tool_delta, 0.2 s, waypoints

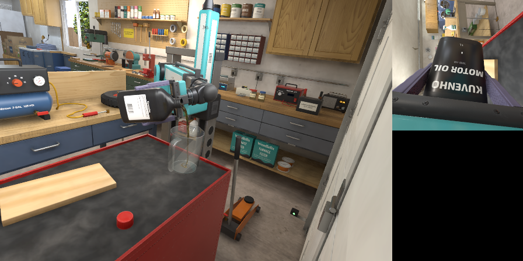R -166 210 733, -87 17 -46, 22 97 -5, 114. Camera 1380, 4 36 93, 99 -10 0

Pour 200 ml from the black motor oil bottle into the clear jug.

R501496499502500499490
